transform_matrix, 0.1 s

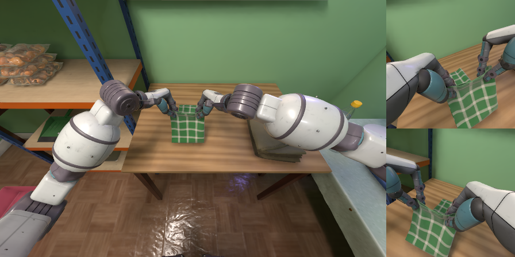R 650 -29 940, 9 40 -91, 99 10 13, 0, tips 22 48 154, 31 65 156, 5 63 154. L 658 90 939, 5 -40 -92, -97 19 -13, 0, tips 23 -48 154, 31 -65 156, 8 -64 155. Base. Head 0 52. Camera 211 0 1385, 62 0 -78, 0 -100 0
right matrix: -0.142 0.986 0.086 0.650 0.911 0.096 0.400 -0.029 0.386 0.135 -0.912 0.940; gripper: 0.000; thumb: 0.022 0.048 0.154; index: 0.031 0.065 0.156; middle: 0.005 0.063 0.154
left matrix: -0.227 -0.973 0.050 0.658 -0.899 0.189 -0.395 0.090 0.375 -0.134 -0.917 0.939; gripper: 0.000; thumb: 0.023 -0.048 0.154; index: 0.031 -0.065 0.156; middle: 0.008 -0.064 0.155
base: 0.000 0.000 0.000
head: 0.001 0.899

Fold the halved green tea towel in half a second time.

right matrix: -0.092 0.996 -0.007 0.668 0.912 0.087 0.400 -0.033 0.399 0.031 -0.917 0.940; thumb: 0.026 0.086 0.136; index: 0.028 0.037 0.142; middle: 0.007 0.053 0.148
left matrix: -0.186 -0.981 -0.046 0.676 -0.899 0.189 -0.396 0.088 0.397 -0.032 -0.917 0.940; thumb: 0.027 -0.086 0.135; index: 0.028 -0.037 0.142; middle: 0.007 -0.050 0.147
